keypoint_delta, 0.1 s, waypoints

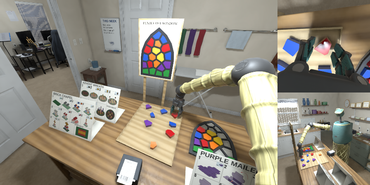R 334 710 756, 0 100 0, 71 0 -70, 60. Base. Head 0 33. Camera 1627, 0 55 83, 100 0 0

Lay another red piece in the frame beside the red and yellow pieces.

R500502500500500499500500501 B500500500 E501500
